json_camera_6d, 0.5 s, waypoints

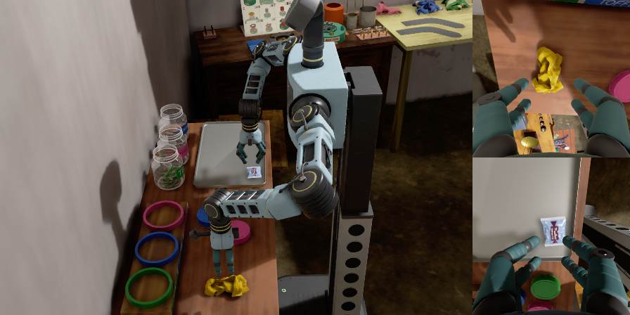R 58 1 2012, 5 81 58, 100 -2 -7, 32, tips 19 -24 131, 19 25 131, -19 24 131, -19 -24 131. L -35 305 1554, 6 81 58, -4 -58 81, 66, tips 19 41 131, 19 -41 131, -19 -41 131, -19 41 131. Base. Camera 1272, -6 -81 -59
{"right": {"position": [0.058, 0.001, 2.012], "rotation": [0.048, -0.582, 0.812, 0.997, -0.016, -0.071], "gripper": 0.032, "thumb": [0.019, -0.024, 0.131], "index": [0.019, 0.025, 0.131], "middle": [-0.019, 0.024, 0.131], "ring": [-0.019, -0.024, 0.131]}, "left": {"position": [-0.035, 0.305, 1.554], "rotation": [-0.998, 0.067, 0.004, -0.036, -0.582, 0.812], "gripper": 0.066, "thumb": [0.019, 0.041, 0.131], "index": [0.019, -0.041, 0.131], "middle": [-0.019, -0.041, 0.131], "ring": [-0.019, 0.041, 0.131]}, "base": [0.000, 0.000, 0.000]}

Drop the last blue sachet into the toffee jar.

{"right": {"position": [0.063, 0.013, 2.024], "rotation": [0.048, -0.589, 0.807, 0.997, -0.020, -0.074], "gripper": 0.036, "thumb": [0.019, -0.028, 0.131], "index": [0.019, 0.028, 0.131], "middle": [-0.019, 0.028, 0.131], "ring": [-0.019, -0.027, 0.131]}, "left": {"position": [-0.035, 0.306, 1.555], "rotation": [-0.998, 0.066, 0.004, -0.036, -0.585, 0.810], "gripper": 0.067, "thumb": [0.019, 0.041, 0.131], "index": [0.019, -0.041, 0.131], "middle": [-0.019, -0.042, 0.131], "ring": [-0.019, 0.041, 0.131]}, "base": [0.000, 0.000, 0.000]}
